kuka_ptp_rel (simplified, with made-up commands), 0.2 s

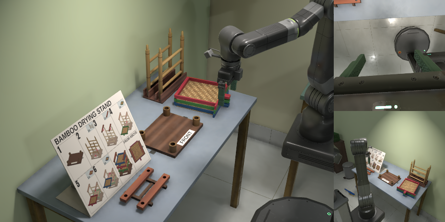R joints -56 19 77 0 84 56, 363 330 384, 0 0 -100, 0 -100 0, 110. Torso joints 491. Base. Camera -85 1621 1253, 39 -72 -57, -88 -47 -1

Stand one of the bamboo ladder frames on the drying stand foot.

SET_base({forward 1.9, left -11.3, turn_left -0.02})
